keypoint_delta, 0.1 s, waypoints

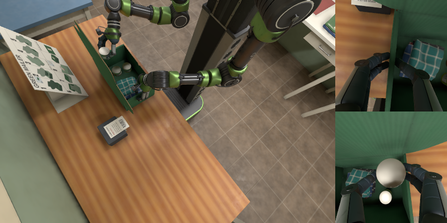R -256 747 584, -47 81 -35, -60 0 80, 47, tips 0 -33 145, 12 31 146, -12 32 146. L -67 824 367, -30 93 -22, -60 0 80, 5, tips 0 13 146, 12 -9 146, -12 -10 146. Base. Camera 934, 11 94 32, 99 -12 0

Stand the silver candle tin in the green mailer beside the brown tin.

R500510490492500512508500488t500516496i500486496m500487497 L501500500502500496496500504t500491497i500510496m500508497 B500500500
